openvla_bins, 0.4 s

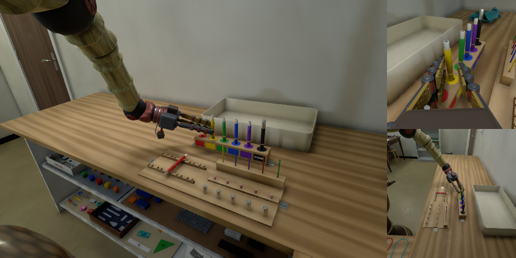R 54 -1 802, 96 26 10, -3 44 -90, 24. Base. Camera 436, -7 -90 -44

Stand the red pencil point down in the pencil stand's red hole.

97 119 121 118 114 140 47 128 128 128
